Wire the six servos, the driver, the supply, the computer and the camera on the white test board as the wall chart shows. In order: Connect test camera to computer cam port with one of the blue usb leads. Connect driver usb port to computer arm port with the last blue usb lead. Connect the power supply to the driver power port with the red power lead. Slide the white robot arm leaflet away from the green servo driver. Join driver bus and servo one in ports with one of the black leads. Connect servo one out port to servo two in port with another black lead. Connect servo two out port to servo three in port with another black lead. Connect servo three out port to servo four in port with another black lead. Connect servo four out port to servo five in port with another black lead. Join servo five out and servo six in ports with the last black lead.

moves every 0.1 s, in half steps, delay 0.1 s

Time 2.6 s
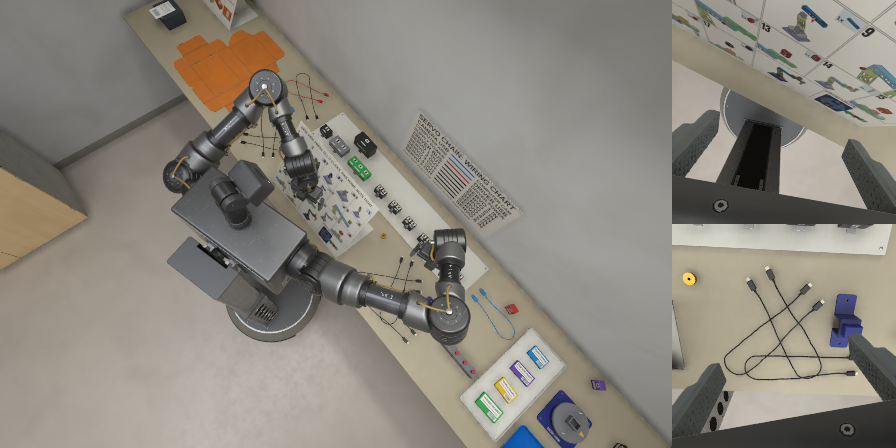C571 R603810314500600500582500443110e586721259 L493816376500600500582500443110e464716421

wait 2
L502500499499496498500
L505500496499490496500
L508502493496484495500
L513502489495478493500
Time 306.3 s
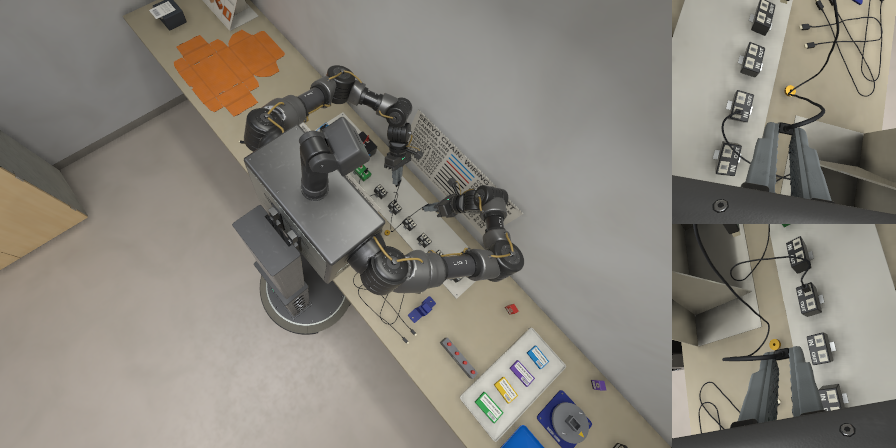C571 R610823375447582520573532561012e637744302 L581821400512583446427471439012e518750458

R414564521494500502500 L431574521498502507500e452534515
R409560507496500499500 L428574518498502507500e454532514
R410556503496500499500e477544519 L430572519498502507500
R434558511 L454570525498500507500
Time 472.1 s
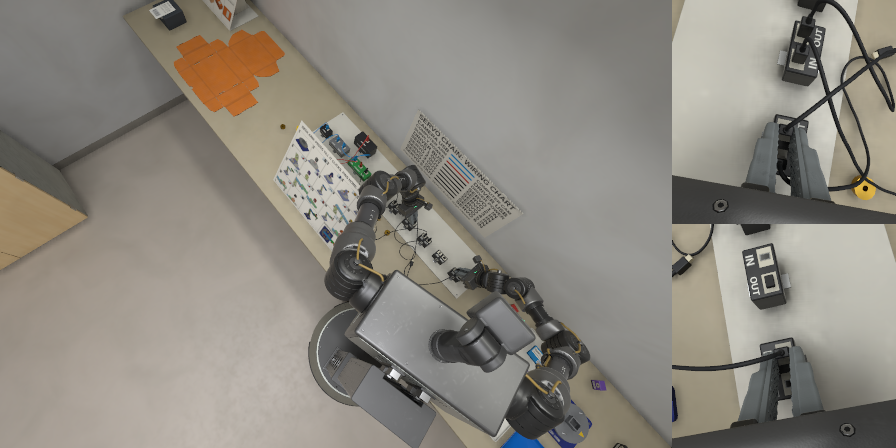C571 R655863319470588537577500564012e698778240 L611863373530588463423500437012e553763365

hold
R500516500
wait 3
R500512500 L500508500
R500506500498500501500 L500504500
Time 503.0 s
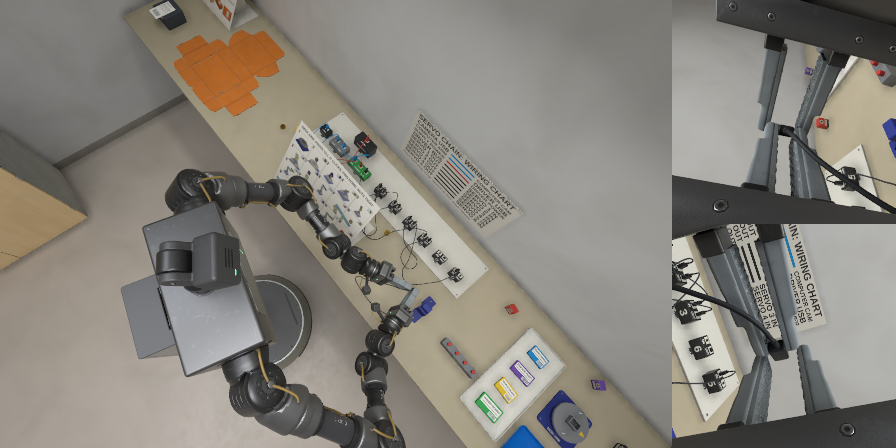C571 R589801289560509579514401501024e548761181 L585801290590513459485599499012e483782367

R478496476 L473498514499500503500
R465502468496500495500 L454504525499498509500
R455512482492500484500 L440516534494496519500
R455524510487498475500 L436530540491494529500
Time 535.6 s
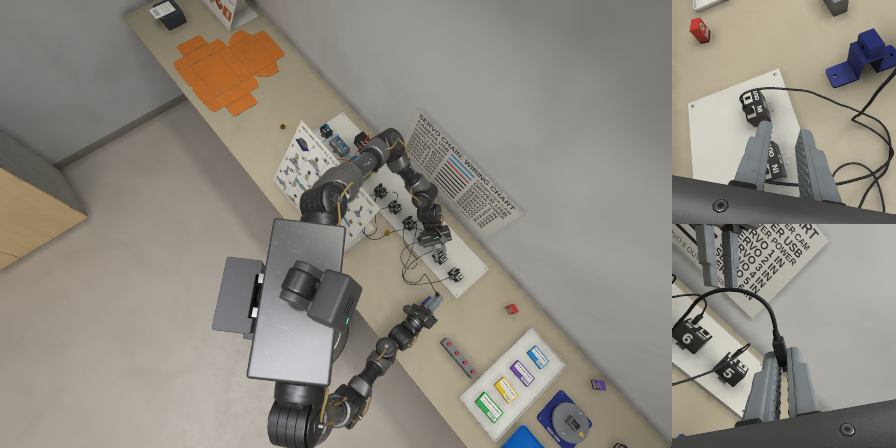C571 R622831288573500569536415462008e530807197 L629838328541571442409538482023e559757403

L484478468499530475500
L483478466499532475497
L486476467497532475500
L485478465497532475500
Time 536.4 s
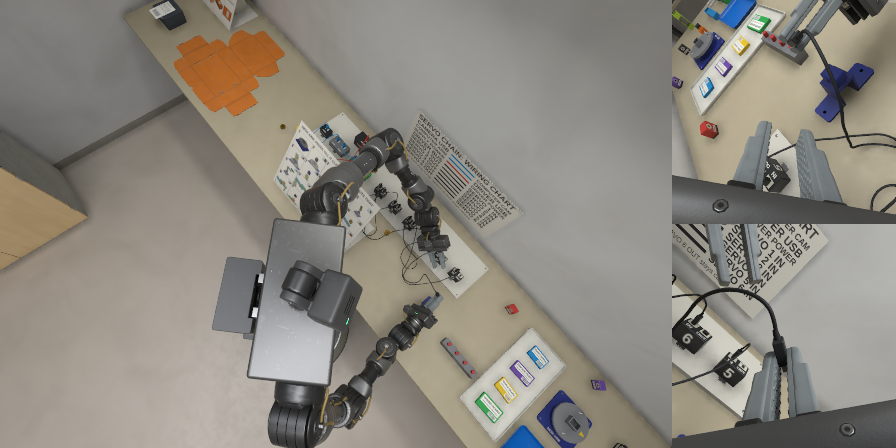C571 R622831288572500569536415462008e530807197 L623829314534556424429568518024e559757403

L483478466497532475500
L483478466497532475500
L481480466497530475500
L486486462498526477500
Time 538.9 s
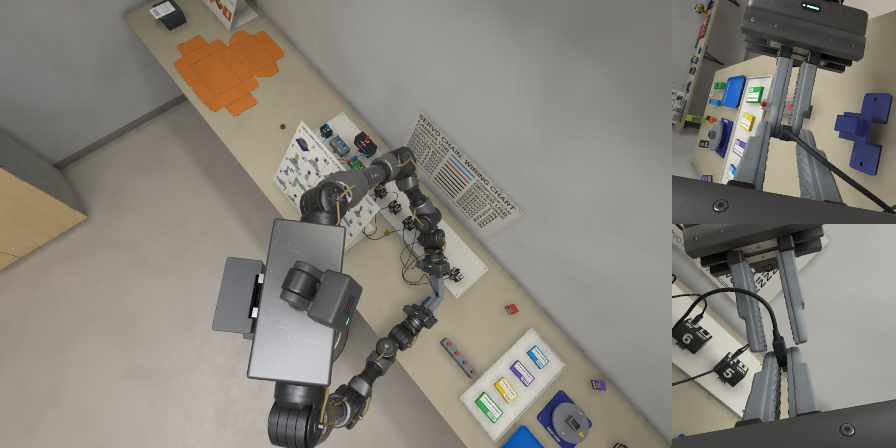C571 R622831288572500569536415462008e530807197 L619829289518547413464585538024e570762389

hold
hold
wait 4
R500500500500500500515
R500500500500500500512
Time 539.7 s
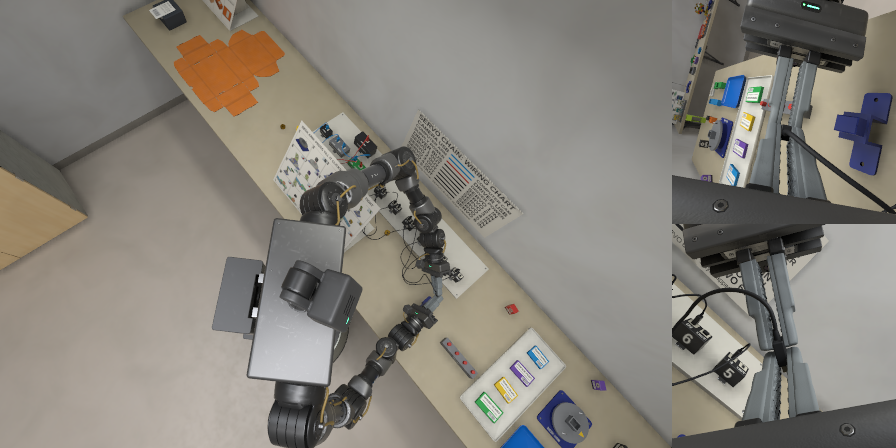C571 R622831288572500569536415462008e530807197 L619829289518547413464585538008e570762389

hold
hold
R499500498 L503494509501498502500
R497500497 L508486529499494504500
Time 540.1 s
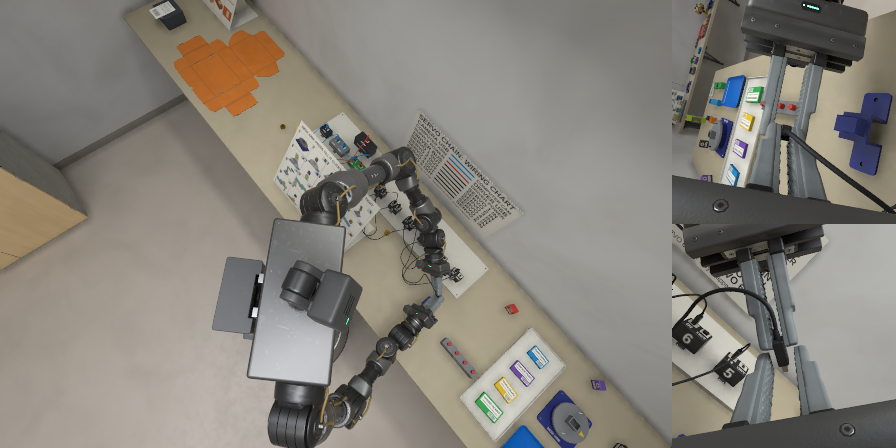C571 R622831288572500569536415462020e530807197 L619829289518547413464585538008e570762389

R494500496 L526484537502484510500
R492500495 L546492528504476516500
R494500494 L562500512505468519500
R495500491 L569506503503466520500
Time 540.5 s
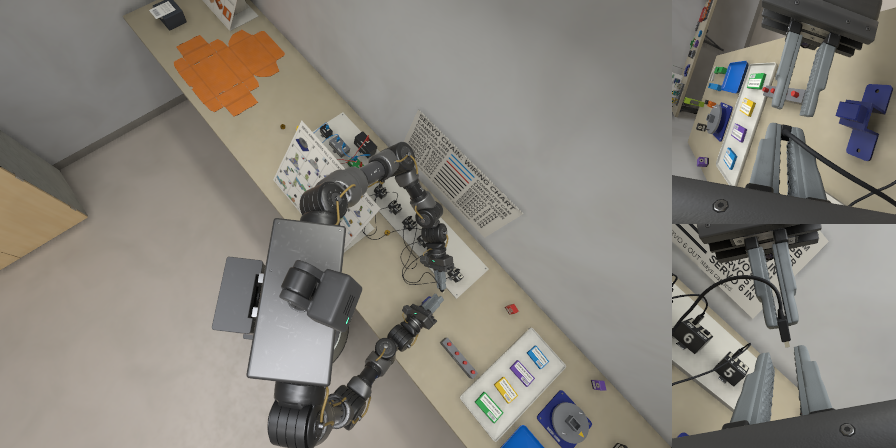C571 R621830287572500569536415462020e530807197 L624827295523549416455582535008e569760392

R495500491 L568508499503466520500
R493500492e498500488 L566506500501464521500
R492500495e500500487 L562506501500464519500
R492498495 L558506502500464519500
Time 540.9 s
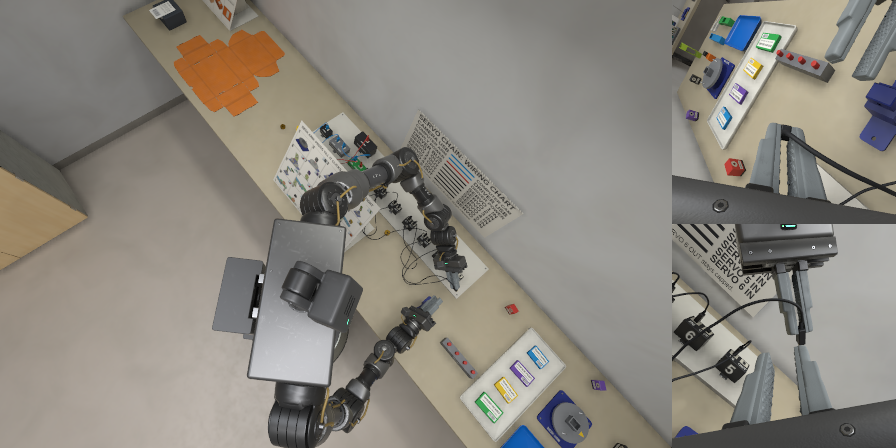C571 R620831286573500569536415462020e529807195 L638828295535554424436573523008e572762387

R493500492 L556506501498464518500
R493500492 L555506504498464518500
R493500492 L550508503496464518500
R494498494 L551504505495464517500
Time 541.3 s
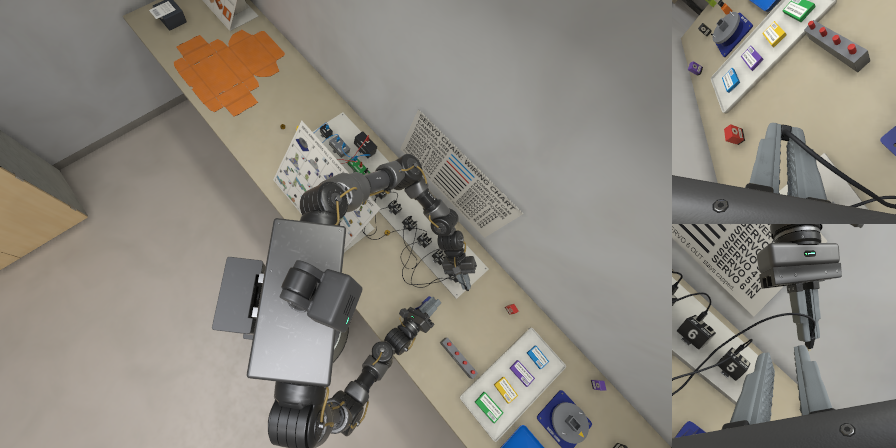C571 R619831284572500569536415462020e528808192 L650830296545559433424564505008e575764382

R494500494 L546506504495464517500e514502474
R492500495 L545504507495464517500
R491500493 L541504507493462515500
R493500492 L538504505493462515500
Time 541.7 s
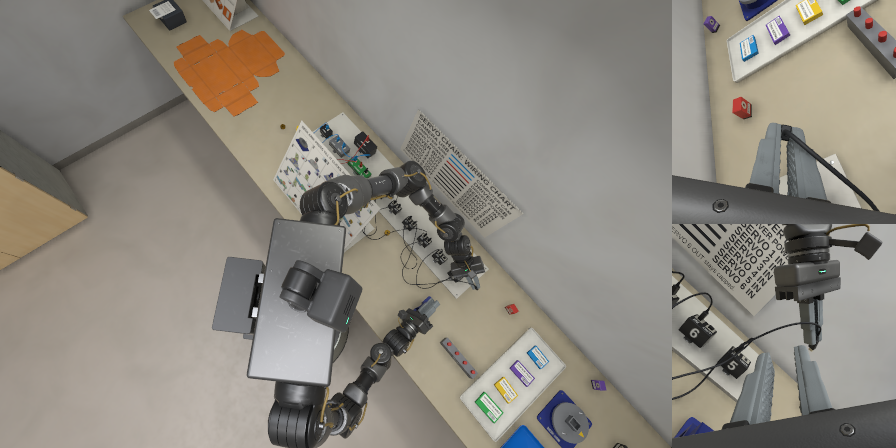C571 R617831283572500569536415462020e527808191 L659831297554563444418554482008e578765376

R493500492 L534506507493462515500
R494498494 L532504507493464515500
R494500494 L529506511492464513500
R494500494 L525506510492464513500
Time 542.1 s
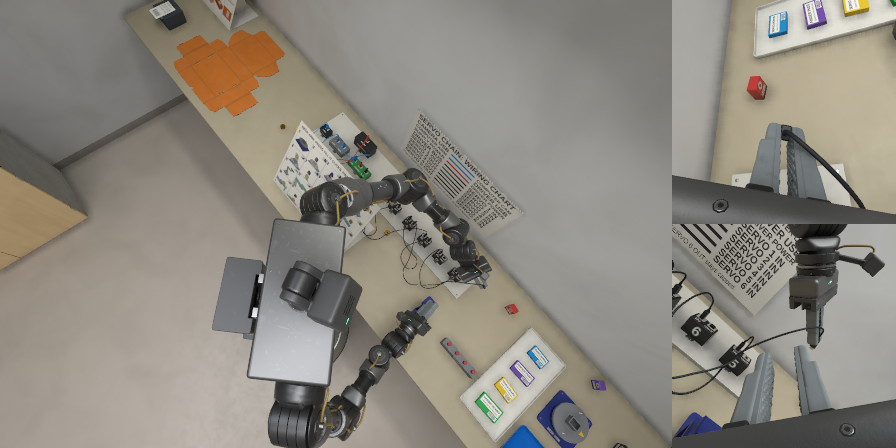C571 R616831281572500569536415462020e525808189 L667832298560566455420544458008e580767370

R493500492 L522506509492464513500
R495500491 L520504510490462512500
R498500490 L519506510491462512500
R503498490 L514506510491462512500
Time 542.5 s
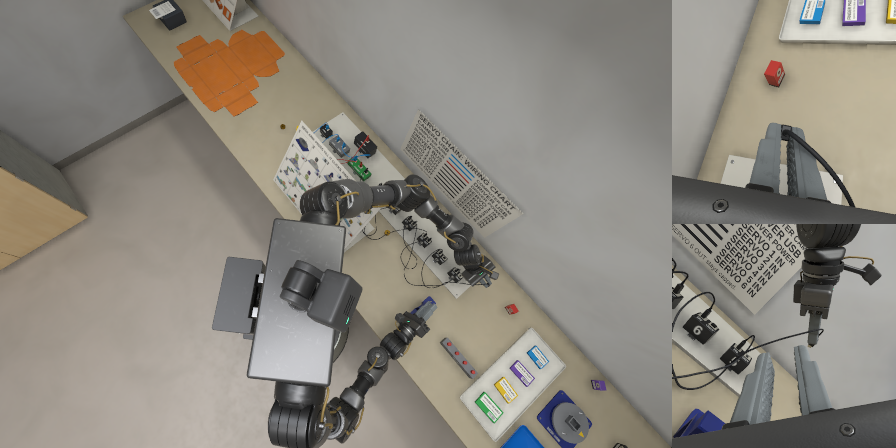C571 R614831280572500569536415462020e524808188 L672833300564569466430533436008e581769365

R505498492 L512506510490464512500
R506498494 L509508512490464512500e504504477
R506500494 L507508512491462512500e504504477
R505500492 L502506512491462512500e504508475
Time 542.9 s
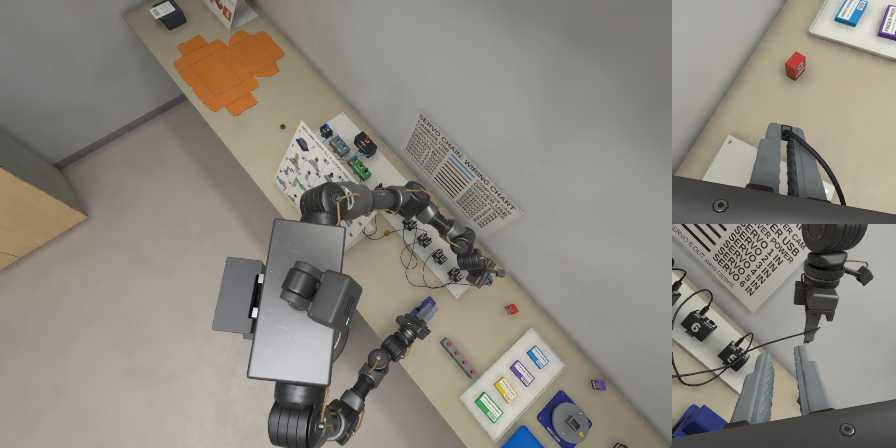C571 R615831278572500569536415462020e525808186 L674835303565573478447522418008e582771360

R505500492 L498508511491462510500e500512477
R505498492 L498506511491462510500
R505500492 L495508510491462510500
R505502492 L492508513491462510500
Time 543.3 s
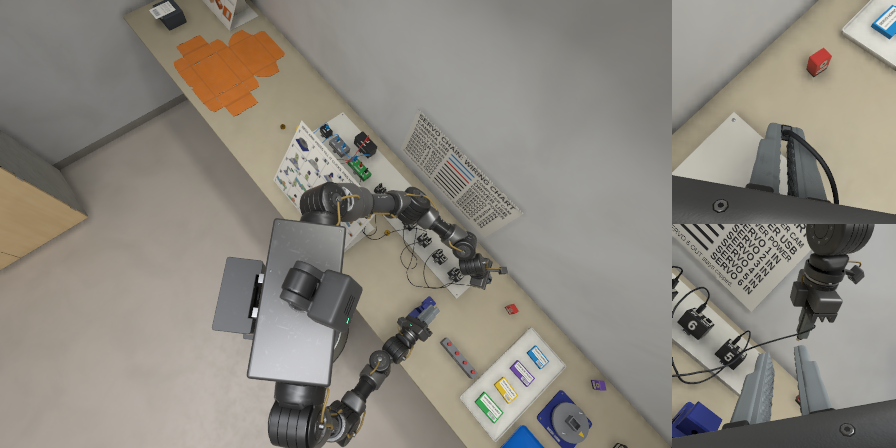C571 R617830277572500569536415462020e525807186 L674836305563577491470513406008e582773355

R505500492 L490508512493462509500
R505500492 L486508514493462509500
R505500492 L485508512492462507500
R505500492 L481510513492460507500
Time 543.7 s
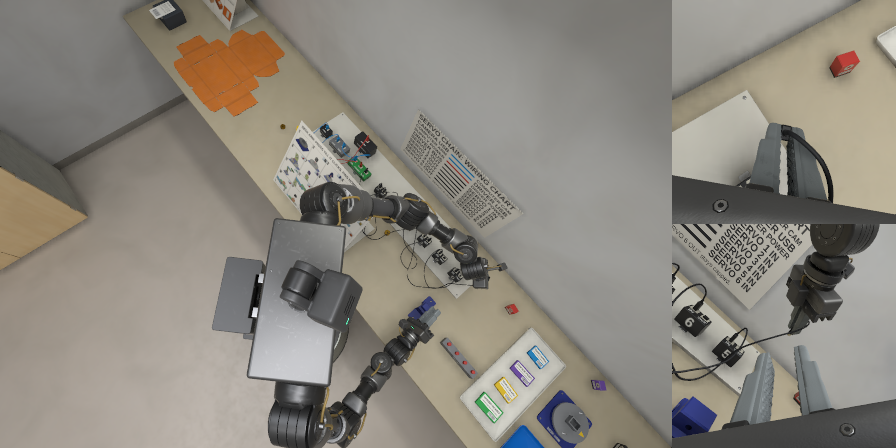C571 R618830275572500569536415462020e526807185 L673838308559581502495506400008e581775351

R504500492 L479510512492460507500
R504500492 L479508512495462508500
R504500492 L474510511495462508500
R505500492 L472510510496460506500
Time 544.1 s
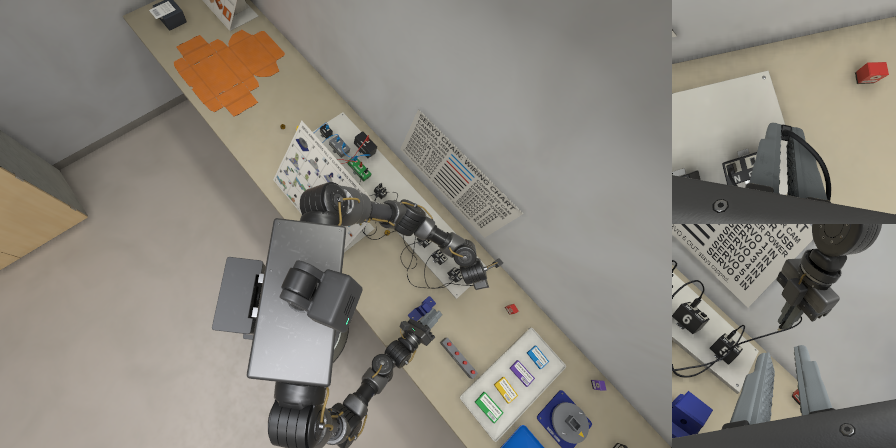C571 R619831273573500569536415462020e526807184 L669840310553584513522501403008e579779346

R505500490 L470510511496460506500
R505498490 L470512511496460506500
R504498492 L470518511496464506500
R504498494 L473530508498468505500
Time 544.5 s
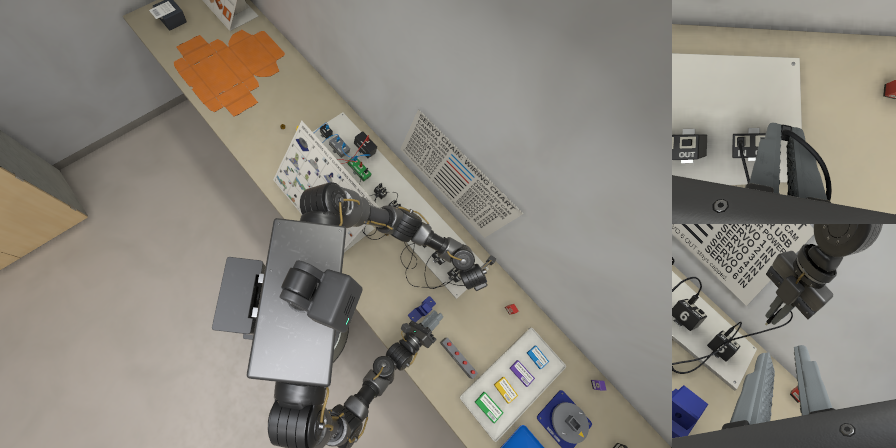C571 R620831272572500569536415462020e527806183 L663842313544587523548499413008e577783342

R502500495 L479536507499476504500
R502500495 L489538504501486502500
L496528501
hold
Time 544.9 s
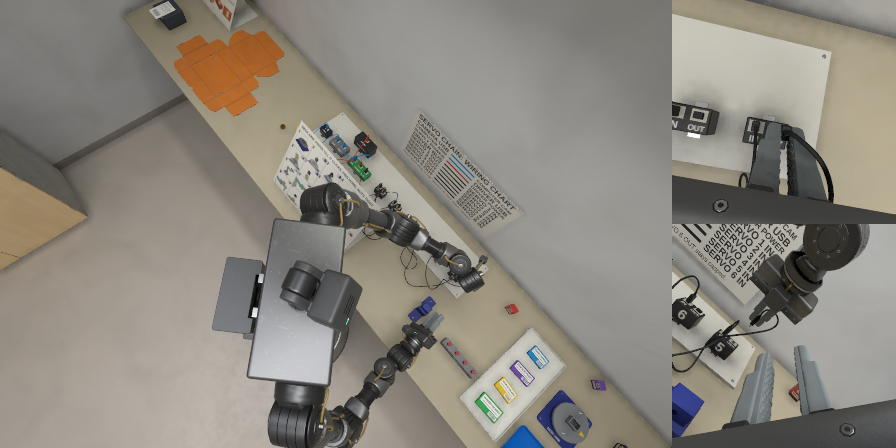C571 R620831270572500569536415462020e527806182 L659849314536588529563500422008e576785338

L500502500
hold
hold
L501504502e507494502
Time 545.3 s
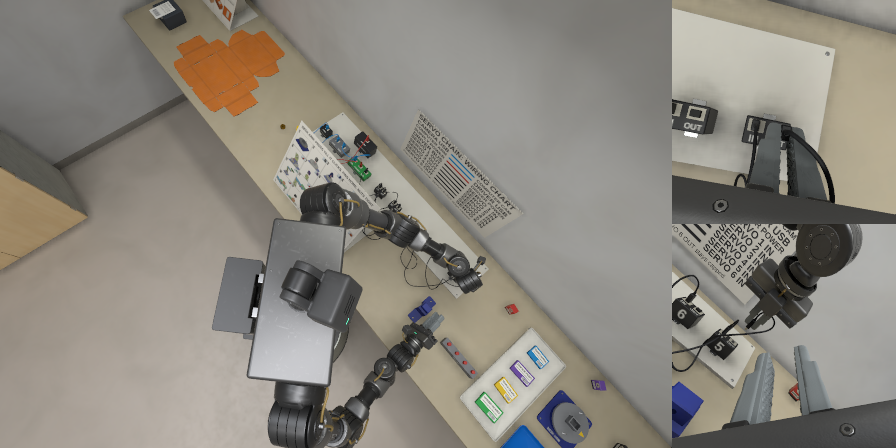C571 R620831270572500569536415462020e527806182 L658850314536588530563500423008e576785338

L501508502
L503516501
L499522498
L499526498
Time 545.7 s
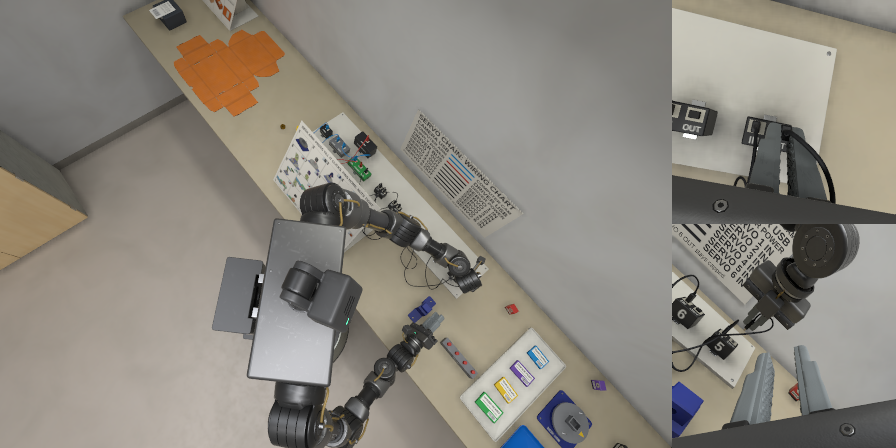C571 R620831270572500569536415462020e527806182 L659852314536588530563500422008e577784338

L500528500
L501526502
L500522500
L499516498
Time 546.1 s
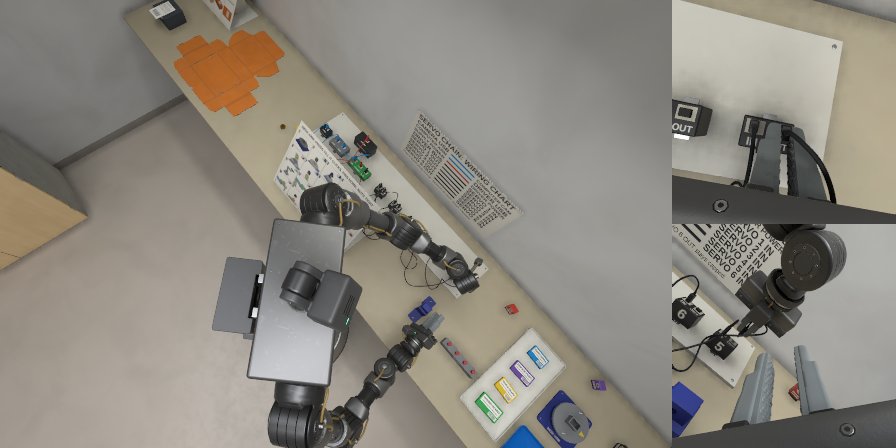C571 R620831270572500569536415462020e527806182 L659858314536588530563500423008e577783336

L499510498
L500508500
L500506500
L500506500
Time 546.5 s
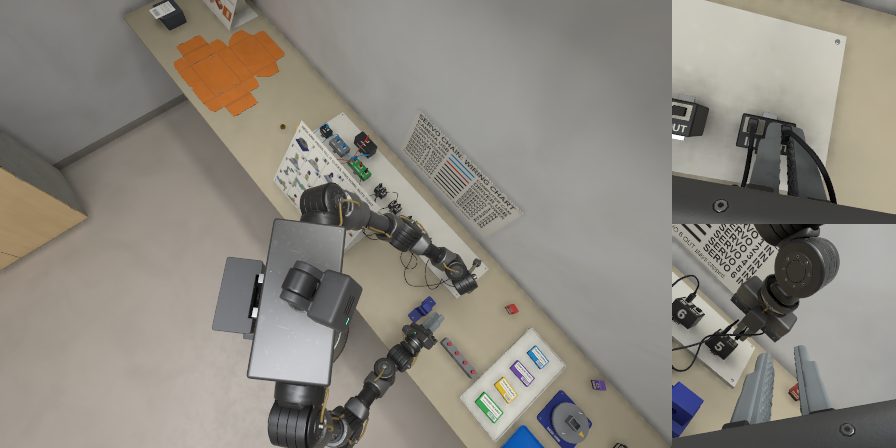C571 R620831270572500569536415462020e527806182 L659860314536588530563500422008e577783334

L500506500
L500508500
L500508500
hold
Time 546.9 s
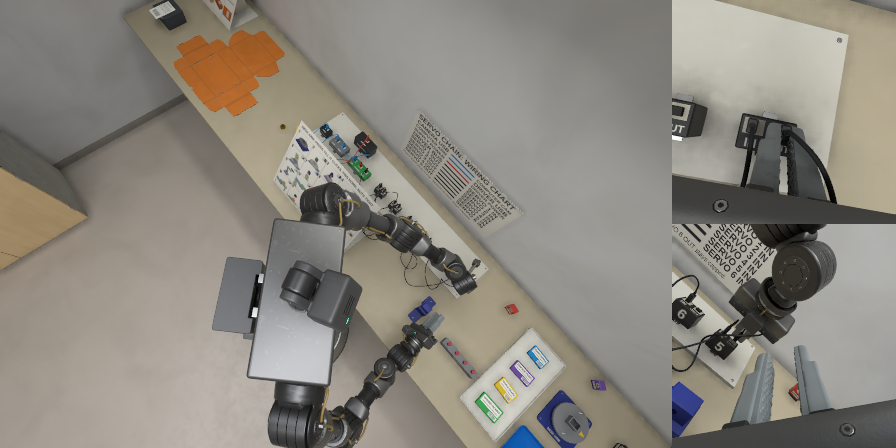C571 R620831270572500569536415462020e527806182 L659862314536588530563500423008e577783333

hold
hold
L500508500
L500510500
L500514500
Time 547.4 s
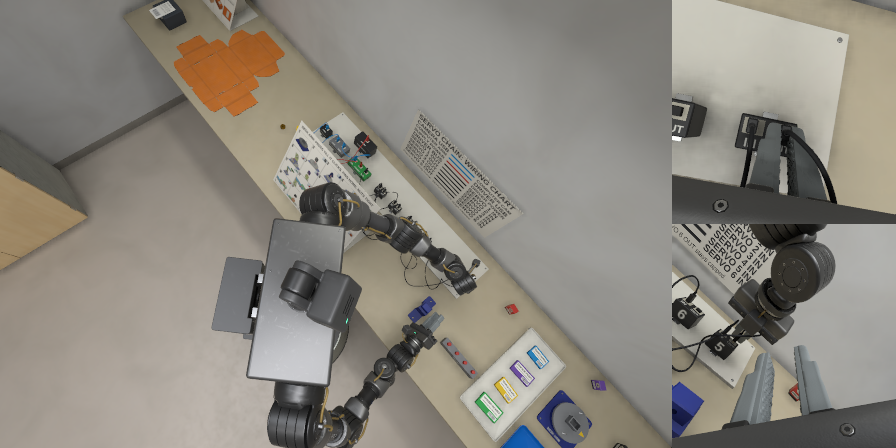C571 R620830270572500569536415462020e527806182 L659862314537588530563500423008e577783333

L500516500
L500514500
L500512500
L500510500
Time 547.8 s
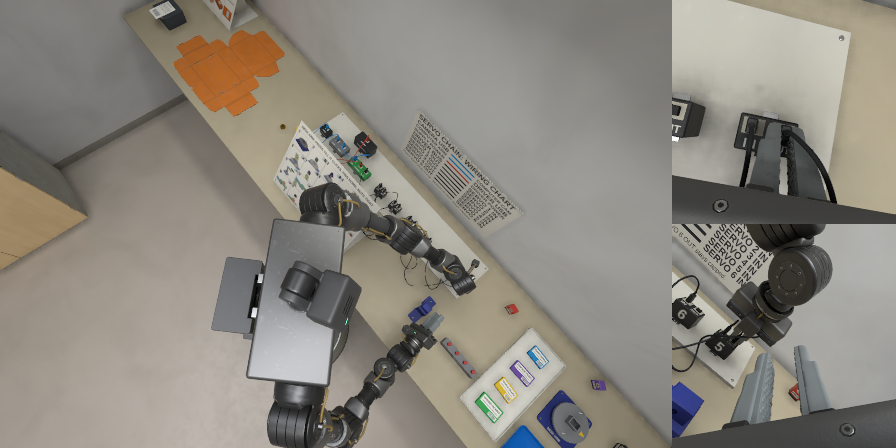C571 R620830270572500569536415462020e527806182 L659863314537588530563500423008e577783332

L500512500
hold
hold
L500508500
L500502500
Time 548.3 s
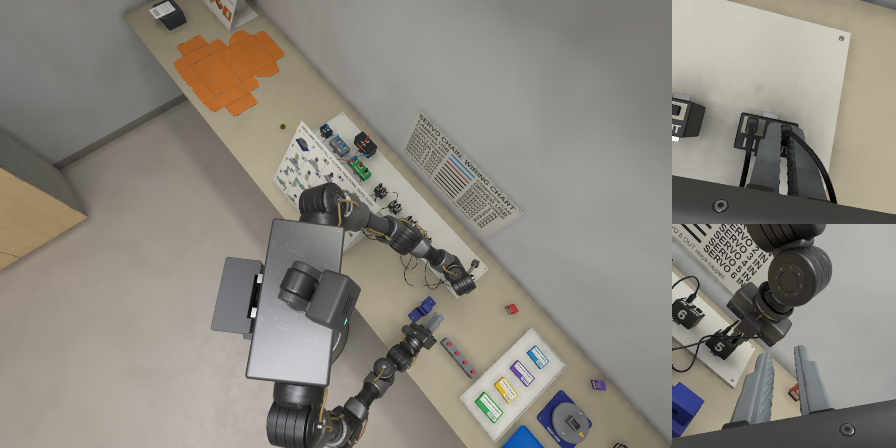C571 R620830270572500569536415462020e527806182 L659863314537588530563500423008e578783331

L500500500500500500500
L500498500
L500496500
hold
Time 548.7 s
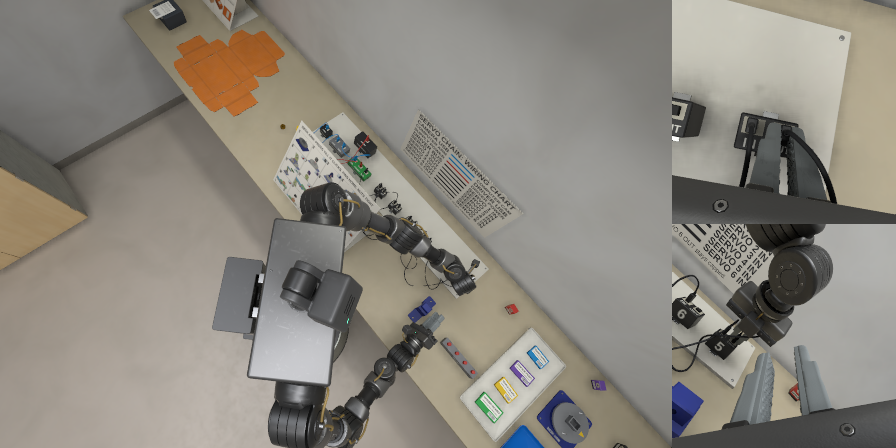C571 R620831270572500569536415462020e527806182 L659863314537588530563500423008e577783332

hold
L500498500
L500500500499500498514
L500500500499500498506
hold
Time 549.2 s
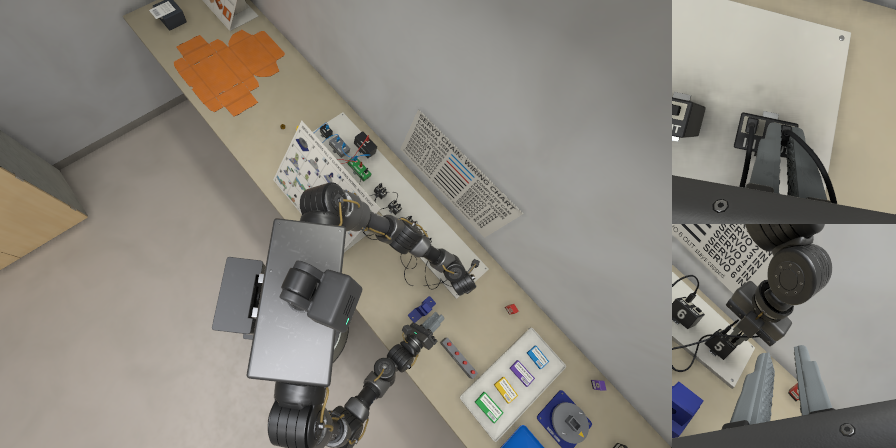C571 R620830270572500569536415462020e527806182 L659863314537588530563499423015e577783332

hold
L499498498
L494486496
L491468493
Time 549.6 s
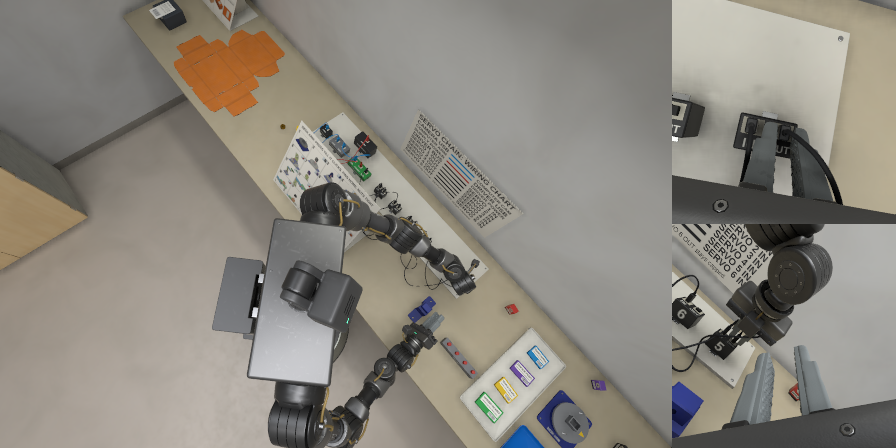C571 R620831270572500569536415462020e527806182 L659863314537588530563499423014e577783333

R499496498 L488444490503504501500
L488426485504510501500
R499496498 L498424484506522500500
R499496498 L509432484511532500500e509488520
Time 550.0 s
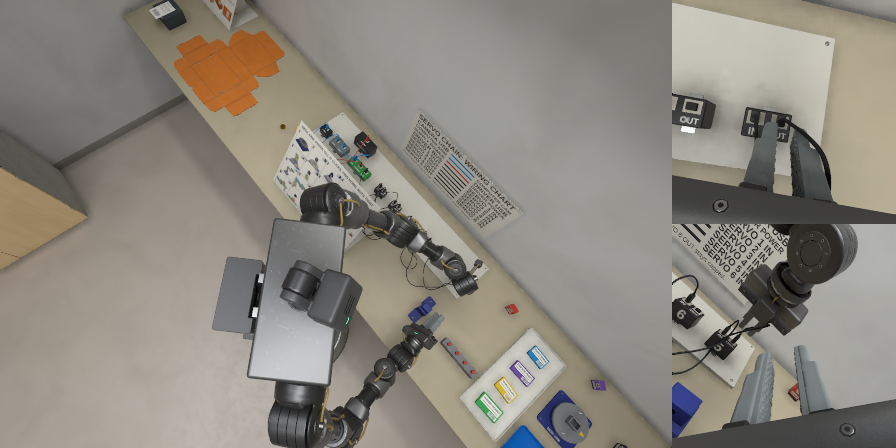C571 R620830270572500569536415462020e527806182 L656851311539587529560501420014e575786338

R499496498 L517444488513536502500
R499496498 L519452487513536502500
R499496498 L517456489513538500500
R499496498 L516458490513538500500
